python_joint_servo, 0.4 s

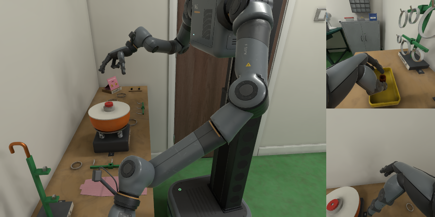R joints -5 47 -28 137 3 -67 98, 496 -176 293, 32 48 -81, 83 -56 0, 96, tips 17 -13 122, 29 106 123, 6 107 125, -13 40 66. L joints 16 46 -44 59 -6 -48 156, 591 528 43, 57 2 -82, 3 -100 -1, 15, tips 16 -24 123, 25 -67 125, 6 -45 65, -13 -42 57. Torso joints 802. Base. Camera 505 837 579, -22 -87 -44, -97 25 0
right.servo_j([-0.095, 0.821, -0.482, 2.398, 0.051, -1.178, 1.714])
right.gripper.move(0.096)
right.move_thumb(0.017, -0.013, 0.122)
right.move_index(0.029, 0.106, 0.123)
right.move_middle(0.006, 0.107, 0.125)
right.move_ring(-0.013, 0.040, 0.066)
left.servo_j([0.278, 0.798, -0.775, 1.037, -0.112, -0.841, 2.714])
left.gripper.move(0.015)
left.move_thumb(0.016, -0.024, 0.123)
left.move_index(0.025, -0.067, 0.125)
left.move_middle(0.006, -0.045, 0.065)
left.move_ring(-0.013, -0.042, 0.057)
torso.move(0.802)
base.move(0.000, 0.000, 0.000)

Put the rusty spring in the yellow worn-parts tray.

right.move_thumb(0.017, -0.012, 0.122)
left.servo_j([0.163, 0.992, -0.692, 1.402, -0.002, -1.002, 2.645])
left.gripper.move(0.025)
left.move_thumb(0.016, -0.018, 0.123)
left.move_index(0.026, -0.074, 0.125)
left.move_middle(0.006, -0.044, 0.074)
left.move_ring(-0.013, -0.040, 0.066)
